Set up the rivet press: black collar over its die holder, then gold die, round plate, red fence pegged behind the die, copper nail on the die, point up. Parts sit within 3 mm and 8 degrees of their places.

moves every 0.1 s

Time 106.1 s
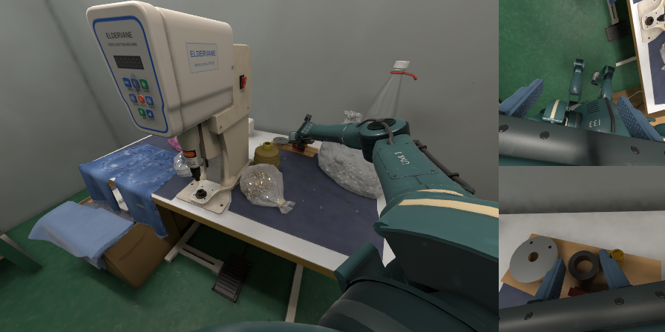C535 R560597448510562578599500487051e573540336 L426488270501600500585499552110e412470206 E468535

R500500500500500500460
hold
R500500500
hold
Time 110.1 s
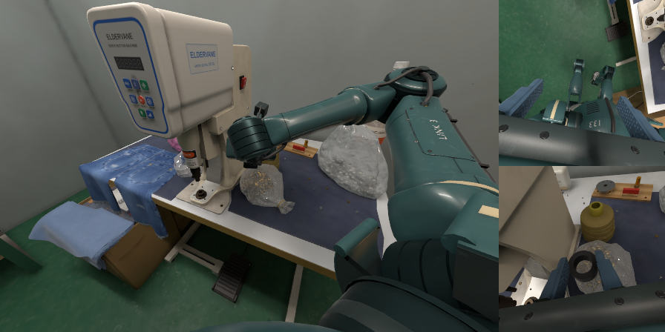C535 R499562356506561579600500493039e566515334 L426488270501600500585499552110e412470206 E468535

R461510462499498500500e440475503
R459515467500497500500e436475497
R457521474500497500500e438488497
R457526482499496501500e444504498
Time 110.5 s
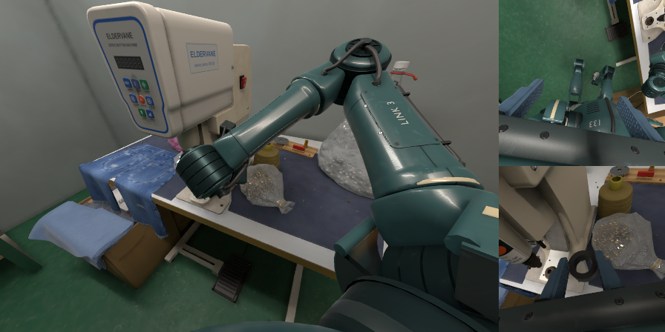C535 R482568342504560580600500496039e540507334 L426488270501600500585499552110e412470206 E468535

R458531489499496501500
R461531495
R464531500500498500500
R467530505
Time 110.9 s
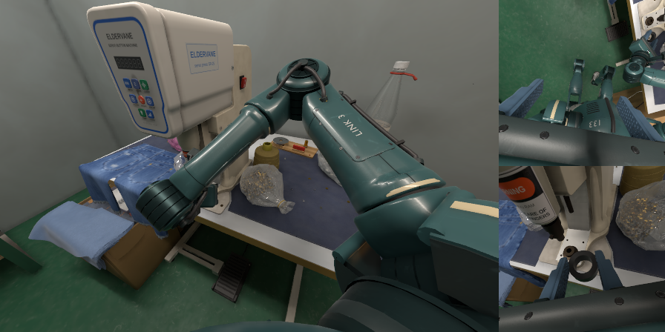C535 R465581340501561580600500499039e520514334 L426488270501600500585499552110e412470206 E468535

R474525506
R482518505
R491509503
hold
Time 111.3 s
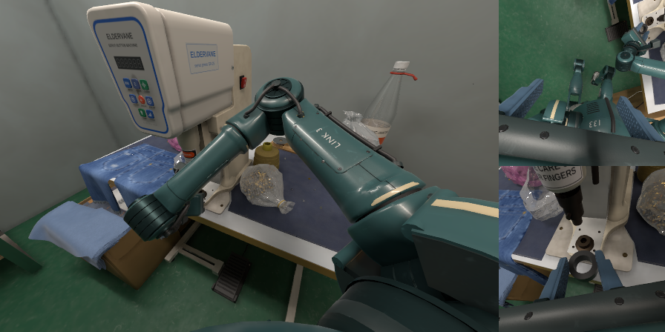C535 R457589342500561580600500500039e513520333 L426488270501600500585499552110e412470206 E468535

hold
hold
hold
hold
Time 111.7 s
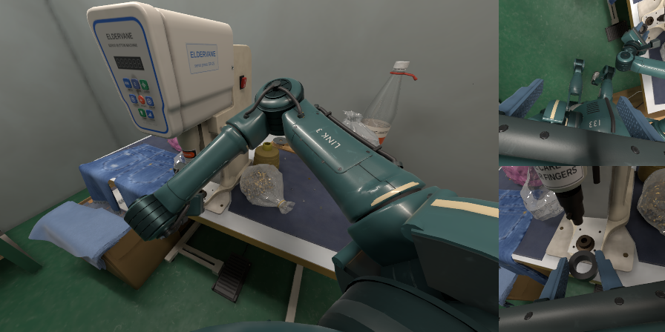C535 R457589342500561580600500500039e513520333 L426488270501600500585499552110e412470206 E468535

hold
hold
hold
hold
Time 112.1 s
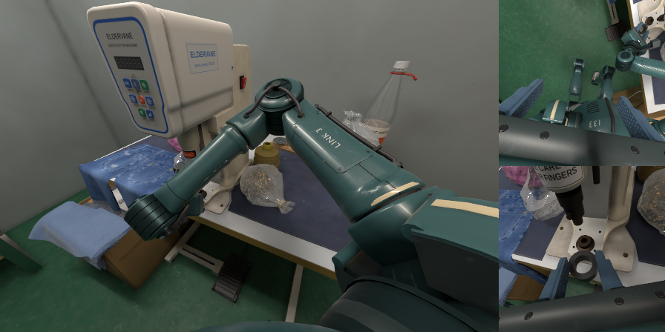C535 R457589342500561580600500500039e513520333 L426488270501600500585499552110e412470206 E468535

hold
hold
hold
hold
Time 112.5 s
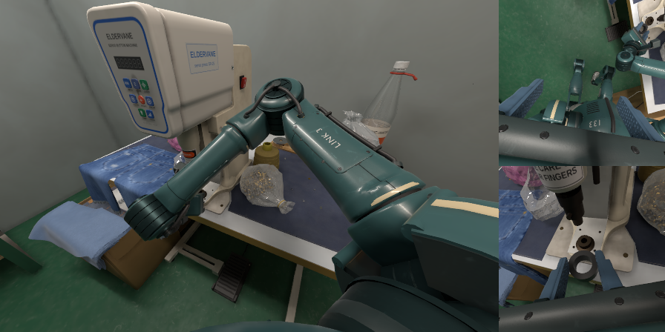C535 R457589342500561580600500500039e513520333 L426488270501600500585499552110e412470206 E468535

hold
hold
hold
hold
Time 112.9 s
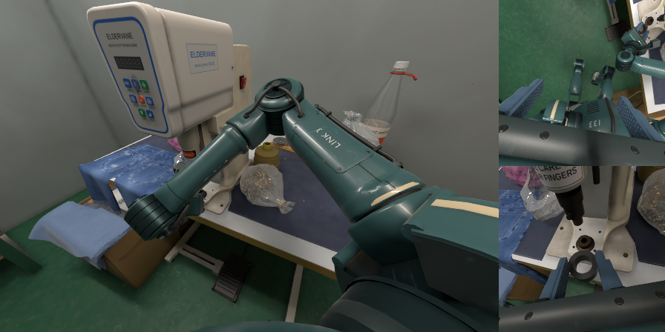C535 R457589342500561580600500500039e513520333 L426488270501600500585499552110e412470206 E468535

hold
hold
hold
hold
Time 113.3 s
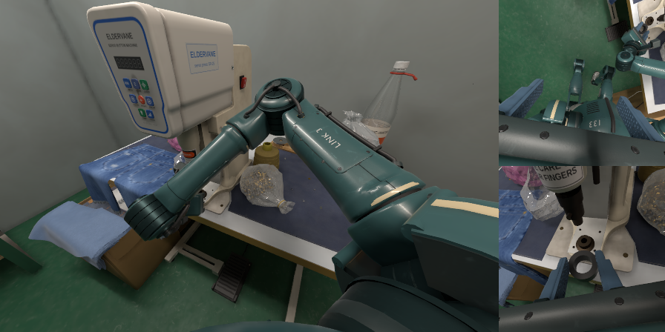C535 R457589342500561580600500500039e513520333 L426488270501600500585499552110e412470206 E468535

hold
hold
R502497507
R504494514499500499500
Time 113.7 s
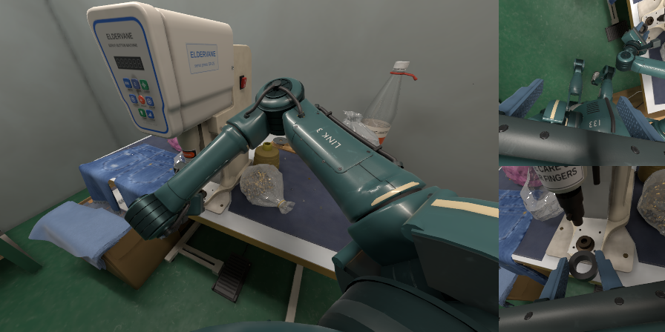C535 R457588343500561580600500500039e514520333 L426488270501600500585499552110e412470206 E468535

R504495519
R502498521
R501500523
R501501521e507498502
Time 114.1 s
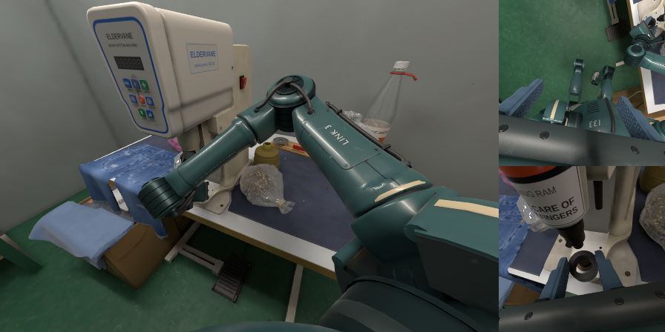C535 R458587351500561579600499500039e519520335 L426488270501600500585499552110e412470206 E468535

R500504515
R499505507
hold
hold
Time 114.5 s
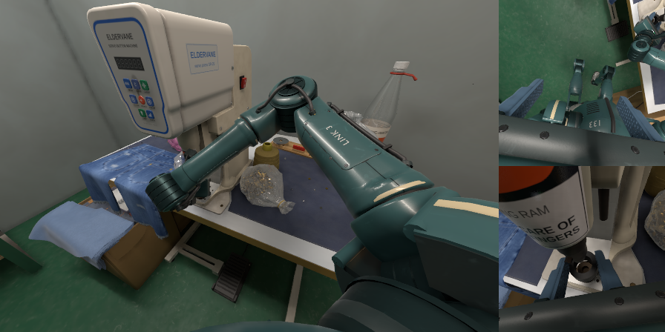C535 R458589356500561579600499500039e520520336 L426489270501600500585499552110e412470206 E468535

hold
hold
hold
hold
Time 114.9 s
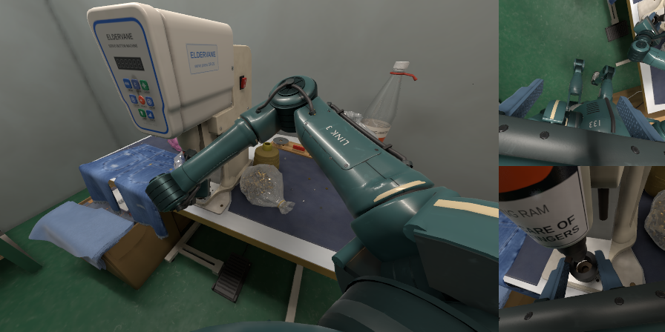C535 R458589356500561579600499500039e520520336 L426489270501600500585499552110e412470206 E468535

hold
hold
hold
hold
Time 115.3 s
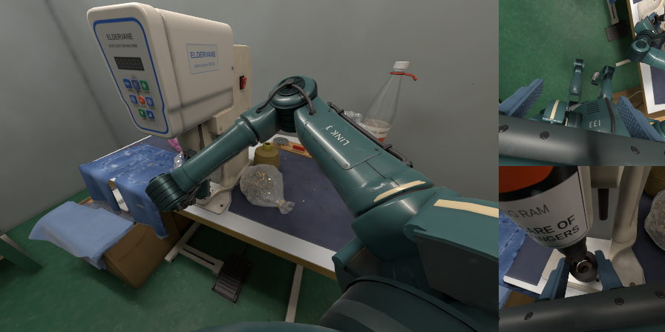C535 R458589356500561579600499500039e520520336 L426489270501600500585499552110e412470206 E468535

hold
hold
hold
hold
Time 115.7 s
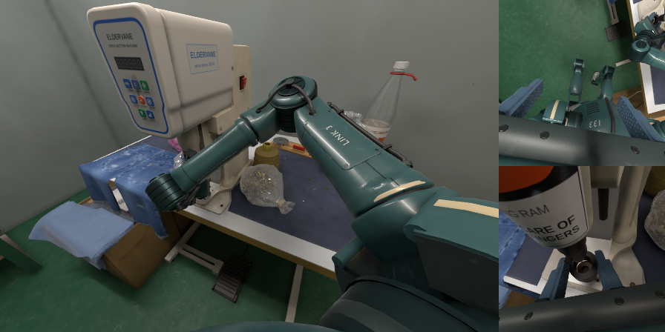C535 R458589356500561579600499500039e520520336 L426489270501600500585499552110e412470206 E468535

hold
hold
hold
hold
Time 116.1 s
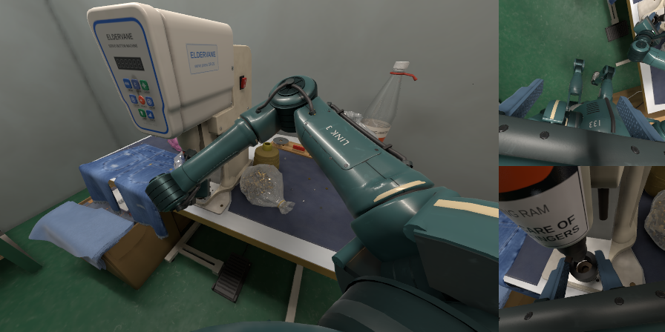C535 R458589356500561579600499500039e520520336 L426489270501600500585499552110e412470206 E468535

hold
hold
R501501500
R501502500
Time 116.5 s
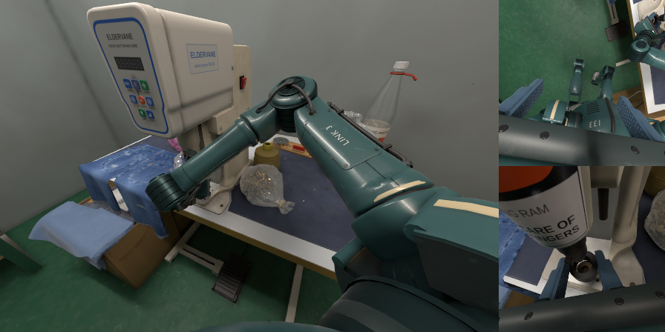C535 R458589356500561579600499500039e520520336 L426489270501600500585499552110e412470206 E468535

R500504500
R500506500
R500508499
R500507499
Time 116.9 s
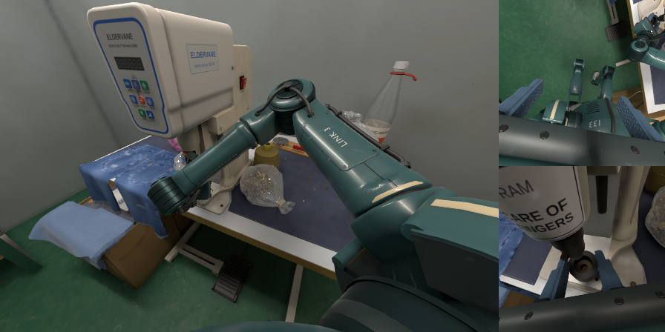C535 R458591355500561579600499500039e519521336 L426489270501600500585499552110e412470206 E468535

R500506500
hold
hold
hold
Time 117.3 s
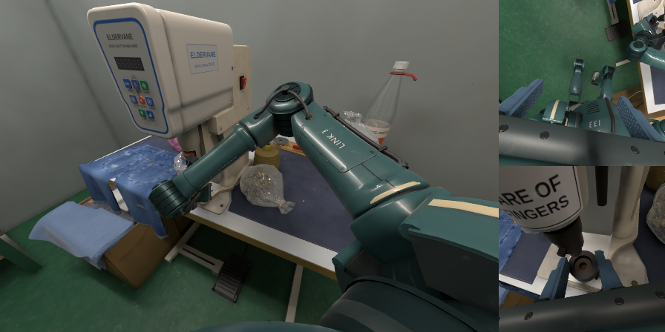C535 R458593356500561579600499500039e519522336 L426489270501600500585499552110e412470206 E468535

hold
hold
hold
hold
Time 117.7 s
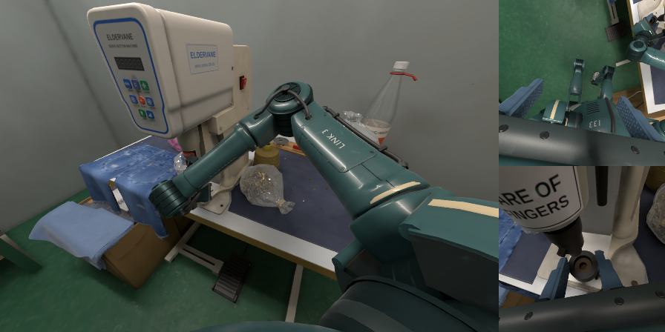C535 R458593356500561579600499500039e519522336 L426489270501600500585499552110e412470206 E468535

hold
hold
hold
R500501500500500500517
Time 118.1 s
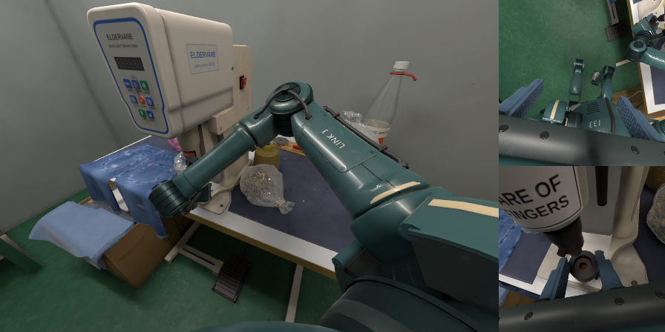C535 R458593356500561579600499500039e519522336 L426489270501600500585499552110e412470206 E468535

hold
hold
hold
hold
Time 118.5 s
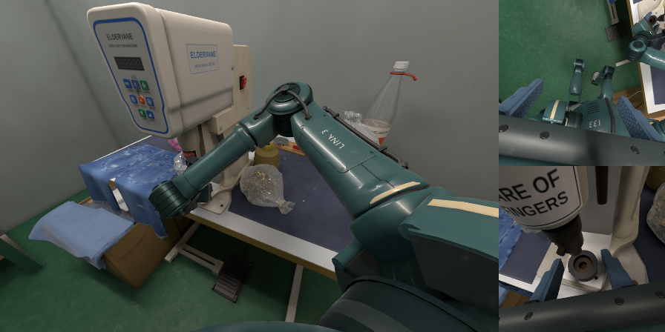C535 R458593355500561579600499500056e519523336 L426489270501600500585499552110e412470206 E468535

hold
hold
hold
hold
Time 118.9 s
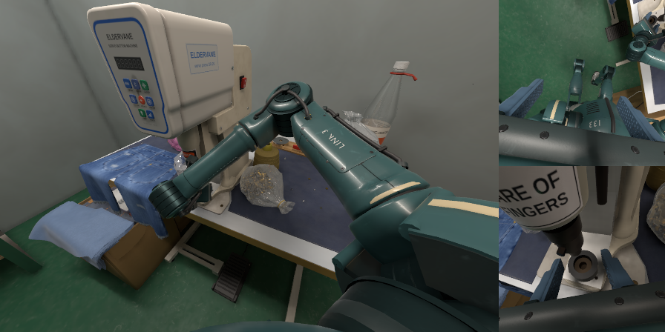C535 R458593355500561579600499500056e519522336 L426489270501600500585499552110e412470206 E468535

hold
hold
hold
hold
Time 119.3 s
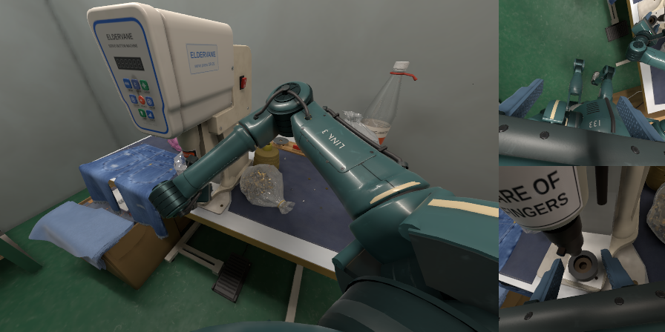C535 R458593355500561579600499500056e519522336 L426489270501600500585499552110e412470206 E468535

hold
hold
hold
hold
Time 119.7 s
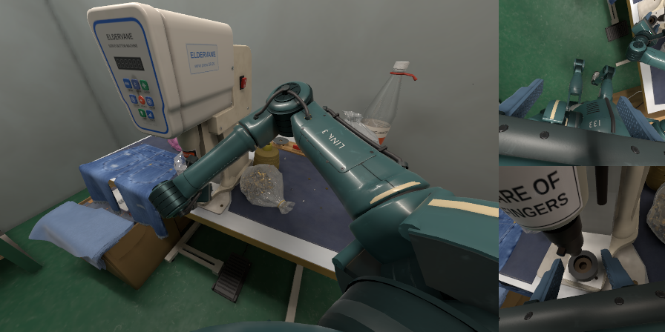C535 R458593355500561579600499500056e519522336 L426489270501600500585499552110e412470206 E468535

hold
hold
hold
hold
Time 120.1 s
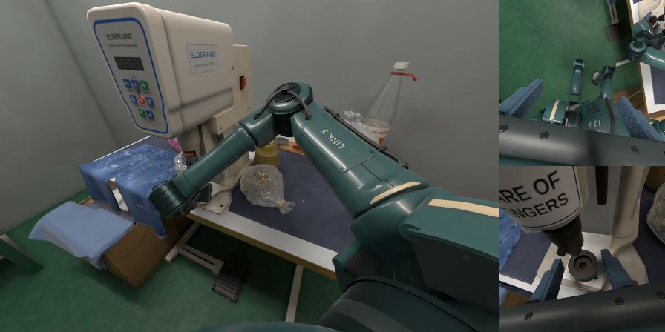C535 R458593355500561579600499500056e519522336 L426489270501600500585499552110e412470206 E468535

hold
hold
hold
hold
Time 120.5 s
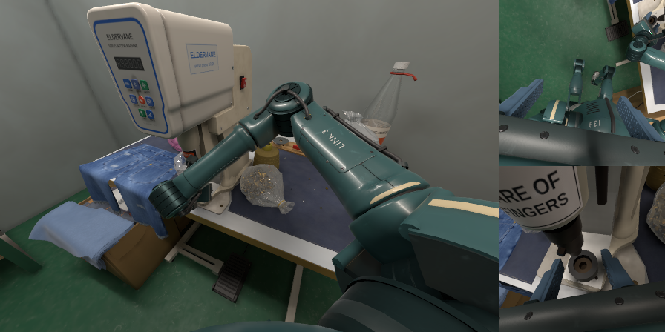C535 R458593355500561579600499500056e519522336 L426489270501600500585499552110e412470206 E468535

hold
hold
hold
hold
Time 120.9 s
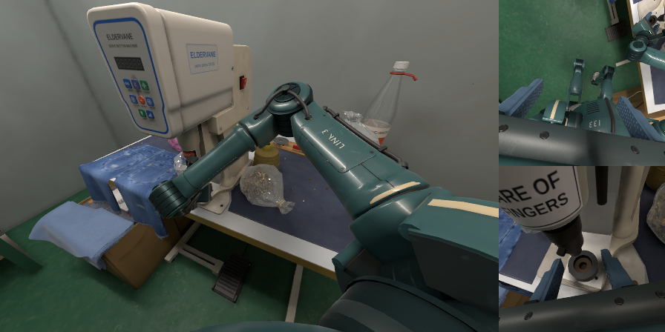C535 R458593355500561579600499500056e519522336 L426489270501600500585499552110e412470206 E468535

hold
hold
hold
hold
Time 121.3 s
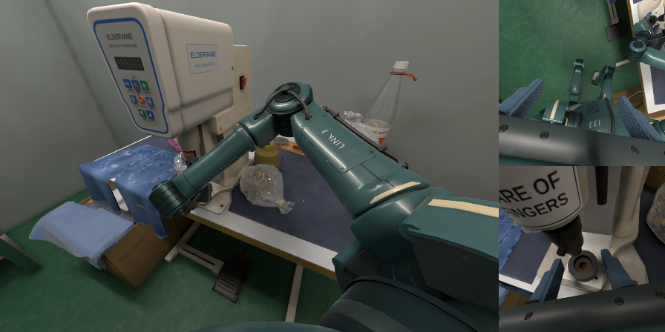C535 R458593355500561579600499500056e519522336 L426489270501600500585499552110e412470206 E468535

hold
hold
hold
hold
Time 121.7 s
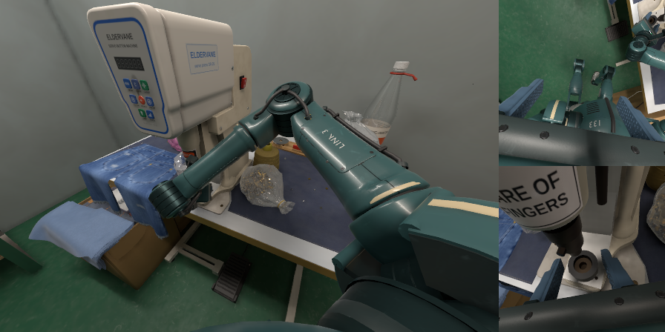C535 R458593355500561579600499500056e519522336 L426489270501600500585499552110e412470206 E468535

hold
hold
hold
hold
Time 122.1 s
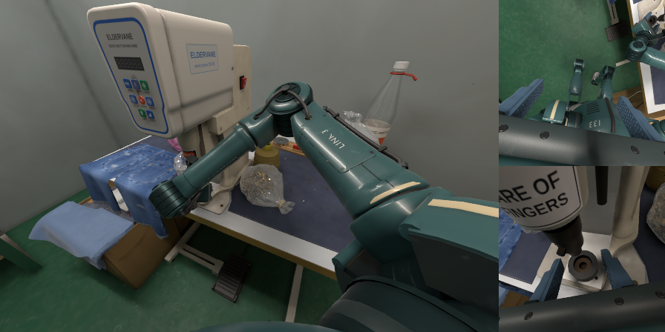C535 R458593355500561579600499500056e519522336 L426489270501600500585499552110e412470206 E468535

hold
hold
hold
hold
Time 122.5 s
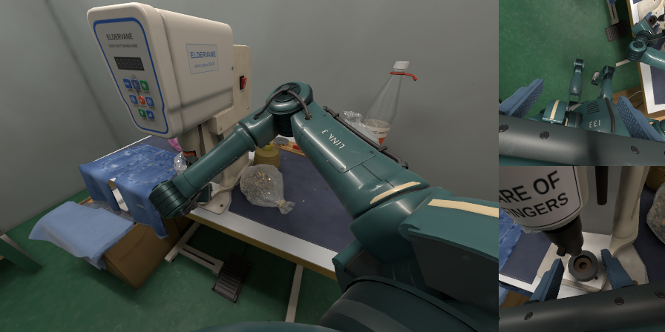C535 R458593355500561579600499500056e519522336 L426489270501600500585499552110e412470206 E468535

hold
hold
hold
hold
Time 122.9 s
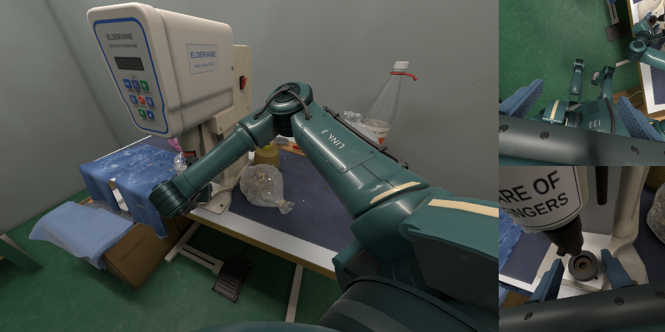C535 R458593355500561579600499500056e519522336 L426489270501600500585499552110e412470206 E468535

hold
hold
hold
hold
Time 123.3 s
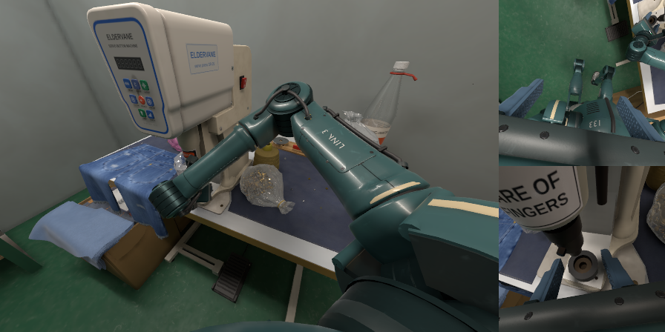C535 R458593355500561579600499500056e519522336 L426489270501600500585499552110e412470206 E468535

R500497489
R501492478
R509483475
R518474477500500500497
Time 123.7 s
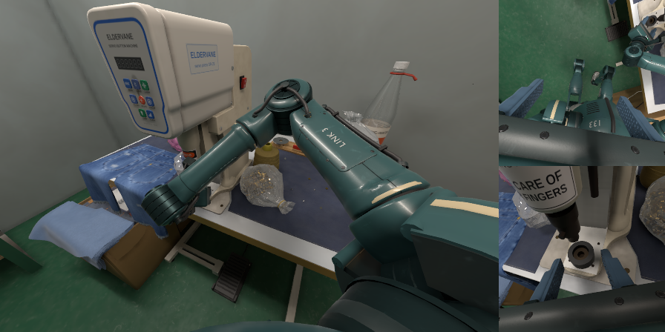C535 R459591349500561579600499500056e518520335 L426489270501600500585499552110e412470206 E468535

R527467479e520475498
R533463483500501500489
R539462491500502500500
R543463500500503499488
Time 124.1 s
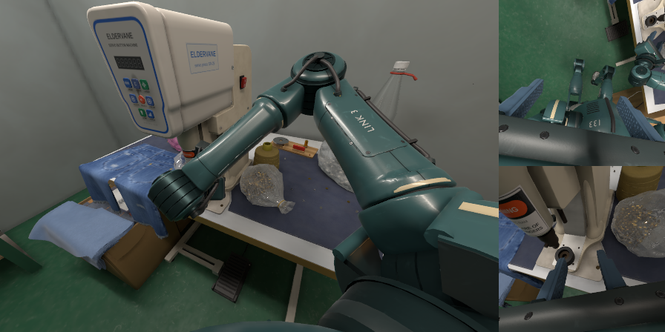C535 R473574341500561579600500500044e530510335 L426488270501600500585499552110e412470206 E468535

R545468511501504499500
R546473520501505499491e557489496
R547480528501506499500e559496494
R545486533502506499500e556505493
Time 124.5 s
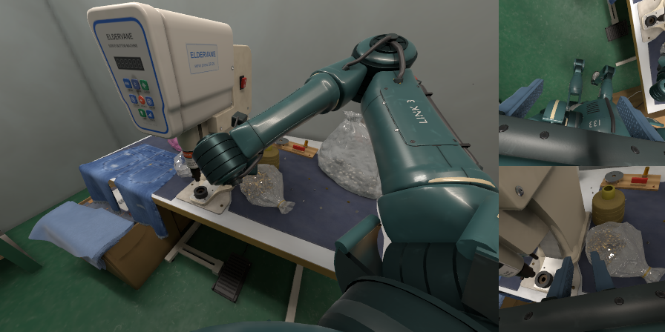C535 R492563348506560580600499494027e554505333 L426488270501600500585499552110e412470206 E468535

R543492538502507499500e552513493
R541496541502507499500e546515491
R540498542502507499500
R540498542502507499500
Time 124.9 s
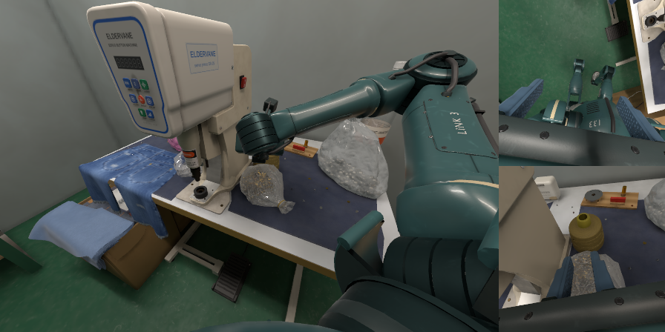C535 R510560365514558580599499484027e575512329 L426488270501600500585499552110e412470206 E468535

R539499541503507500500
R539499541503507500500
R539499541502507499500
R540499541502507499500
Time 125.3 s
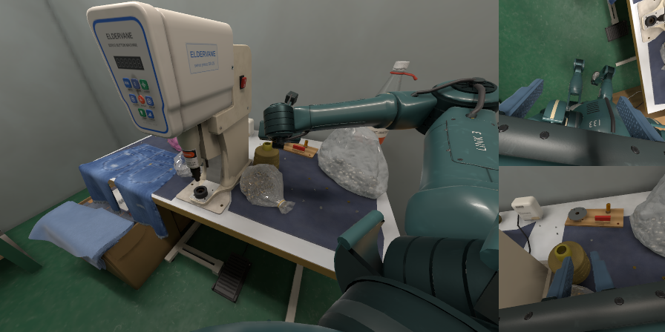C535 R527560383522556580597499474027e588520325 L426488270501600500585499552110e412470206 E468535

R538502541502507499500e516520494
R536505540502506499500e509518497
R533509540502506500500
R530512539502506500500
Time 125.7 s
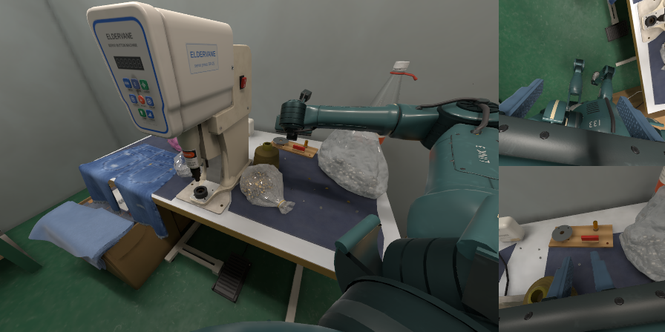C535 R543562400530554578594499465027e593527323 L426488270501600500585499552110e412470206 E468535

R526516537502506500500
R523519536502505500500
R520520535501504500500
R520520534501505500500
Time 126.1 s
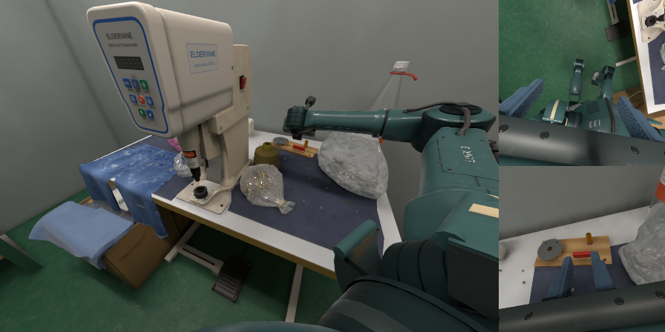C535 R554570416537553577590499457027e590529325 L426488270501600500585499552110e412470206 E468535

R520521534501505500500e483500512
R519522534501504500500e481502513
R519522535501504500500e477505515
R518522533502505500500e475508515
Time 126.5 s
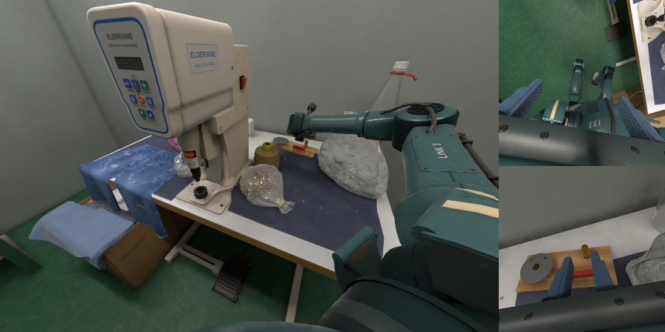C535 R564579430543552574587499450027e582531331 L426488270501600500585499552110e412470206 E468535

R514518527502504500500e477508513
R509513519501502500500
R503506510
R499502504500500501500
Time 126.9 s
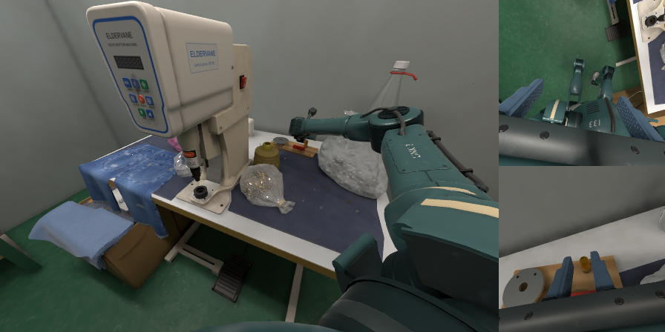C535 R569584439546550573585500447027e575533335 L426488270501600500585499552110e412470206 E468535

hold
R499500500
hold
hold
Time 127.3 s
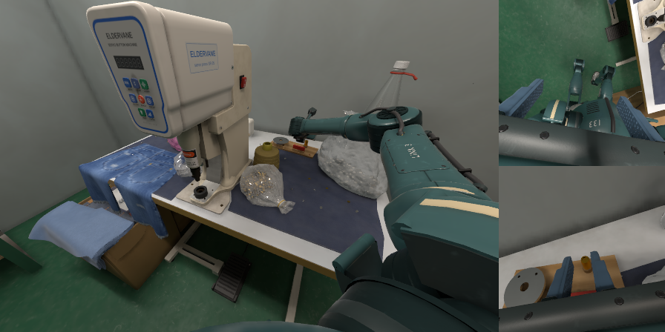C535 R569584439546550573585500447027e575533335 L426488270501600500585499552110e412470206 E468535

hold
hold
hold
hold
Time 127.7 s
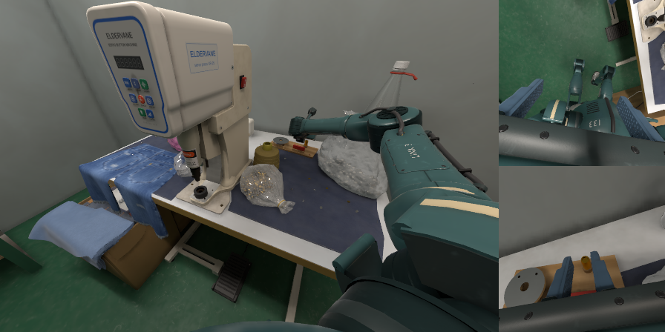C535 R569584439546550573585500447027e575533335 L426488270501600500585499552110e412470206 E468535

hold
hold
hold
hold
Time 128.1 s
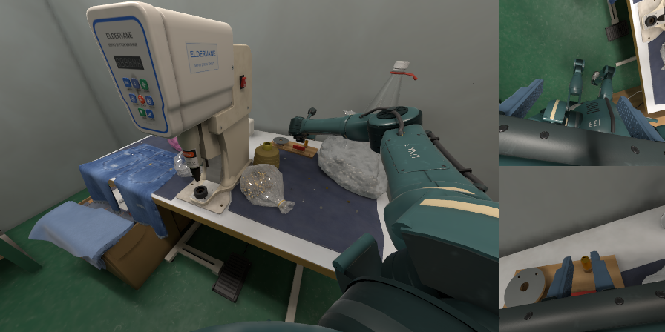C535 R569584439546550573585500447027e575533335 L426488270501600500585499552110e412470206 E468535

hold
hold
hold
hold
